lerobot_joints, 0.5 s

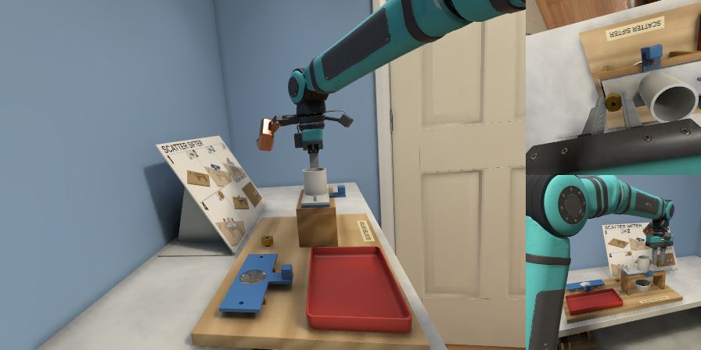R joints 2 11 89 0 80 -56, 769 -27 141, 0 0 -100, -81 59 0, 25. Camera 162 400 279, 90 -41 -16, -43 -90 -10
{"j1.pos": 2.2, "j2.pos": 10.8, "j3.pos": 88.8, "j4.pos": 0.1, "j5.pos": 80.1, "j6.pos": -56.1, "grip.pos": 23}

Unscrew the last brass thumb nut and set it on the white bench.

{"j1.pos": 1.0, "j2.pos": 12.3, "j3.pos": 84.3, "j4.pos": 0.1, "j5.pos": 83.3, "j6.pos": -34.8, "grip.pos": 14}
